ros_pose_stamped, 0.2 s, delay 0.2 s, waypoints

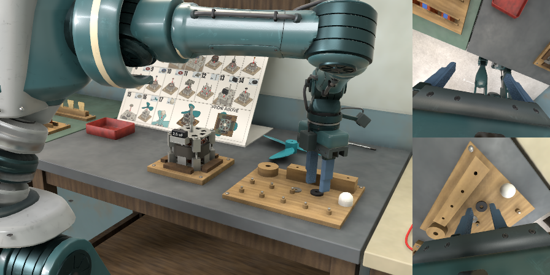R 323 -500 38, -1 0 -100, -73 -68 0, 38. L 320 200 245, 0 0 -100, 0 -100 0, 110. Base. Camera -601 -594 435, 89 33 -32, 35 -93 1
right_pose: {position: {x: 0.3226, y: -0.4998, z: 0.0378}, orientation: {x: 0.918, y: -0.398, z: -0.004, w: 0.001}}
right_gripper: {position: 0.0380}
left_pose: {position: {x: 0.3198, y: 0.2001, z: 0.2445}, orientation: {x: 1.000, y: 0.000, z: 0.000, w: 0.000}}
left_gripper: {position: 0.1100}
base: {forward: 0.0000, left: 0.0000, turn_left: 0.000}

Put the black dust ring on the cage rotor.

right_pose: {position: {x: 0.3229, y: -0.4996, z: 0.0224}, orientation: {x: 0.916, y: -0.402, z: -0.001, w: 0.002}}
left_pose: {position: {x: 0.3198, y: 0.1999, z: 0.2447}, orientation: {x: 1.000, y: 0.000, z: 0.000, w: 0.000}}
